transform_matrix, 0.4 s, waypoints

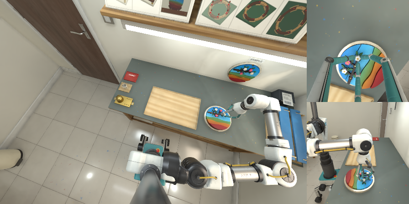R 486 -540 59, 0 0 -100, -98 22 0, 20, tips 0 -16 200, 14 8 200, -15 9 199. Base. Camera 148 -1 944, 35 7 -93, 18 -98 -1
matrix: -0.217 -0.976 -0.003 0.486 -0.976 0.217 0.005 -0.540 -0.004 0.004 -1.000 0.059; gripper: 0.020; thumb: 0.000 -0.016 0.200; index: 0.014 0.008 0.200; middle: -0.015 0.009 0.199
base: 0.000 0.000 0.000

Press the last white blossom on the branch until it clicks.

matrix: -0.217 -0.976 -0.011 0.486 -0.976 0.216 0.010 -0.540 -0.007 0.013 -1.000 0.061; gripper: 0.000; thumb: 0.000 -0.003 0.197; index: 0.000 0.000 0.196; middle: 0.000 0.000 0.196
